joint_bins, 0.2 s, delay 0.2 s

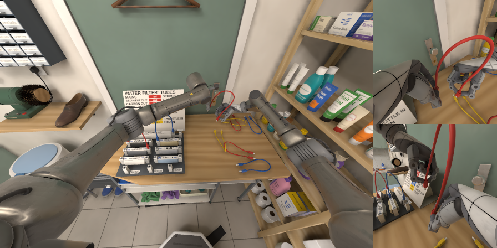R joints 51 36 -29 63 102 -65 -17, 756 -165 1014, -27 58 -77, 77 61 19, 1, tips 18 37 122, 19 61 124, 7 47 69, -11 45 61. L joints 70 18 -56 76 45 -69 70, 770 -99 1085, -9 -32 -94, -99 8 7, 1, tips 18 -38 122, 19 -62 123, 7 -48 68, -11 -47 60. Torso joints 831. Base. Head 3 43. Camera 142 1 1534, 72 5 -69, 6 -100 0

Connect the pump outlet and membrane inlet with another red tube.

137 132 120 156 114 131 167 0 128 128 128 128 128 128 128 128 128 128 128 128 116 153 138 154 136 128 124 1 128 128 128 128 128 128 128 128 128 128 128 128 129 128 128 128 128 128
